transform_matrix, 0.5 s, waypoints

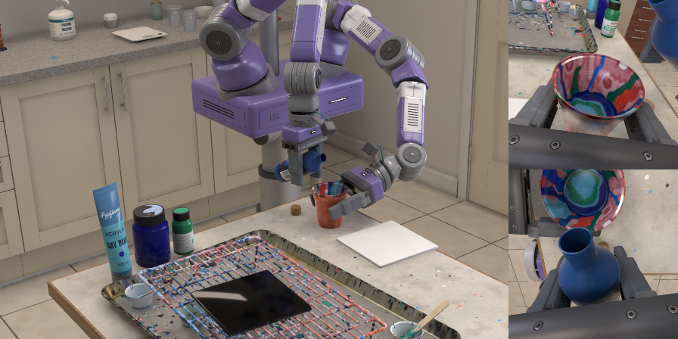R 429 -233 96, 3 0 -100, 16 -99 0, 50. L 499 -236 49, -17 -95 -26, -98 17 0, 74. Camera 1818 -1295 819, -77 51 -37, 57 82 -4
right matrix: 0.986 0.165 0.025 0.429 0.165 -0.986 0.003 -0.233 0.025 0.001 -1.000 0.096; gripper: 0.050
left matrix: -0.047 -0.985 -0.168 0.499 -0.254 0.174 -0.951 -0.236 0.966 -0.002 -0.258 0.049; gripper: 0.074

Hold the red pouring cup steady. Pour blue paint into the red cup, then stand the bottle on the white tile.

right matrix: 0.969 0.157 -0.189 0.422 0.153 -0.988 -0.034 -0.234 -0.192 0.004 -0.981 0.094; gripper: 0.046
left matrix: -0.047 -0.985 -0.167 0.499 -0.255 0.174 -0.951 -0.236 0.966 -0.003 -0.259 0.048; gripper: 0.073
